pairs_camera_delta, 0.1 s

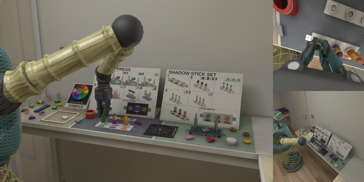R -178 122 1502, -4 95 29, 94 14 -30, 17. Base. Camera 584, -1 -96 -27

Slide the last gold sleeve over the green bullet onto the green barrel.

position x=+0 y=+0 z=+1 grip=+29 | base forward=+0 left=+0 turn_left=+0.0
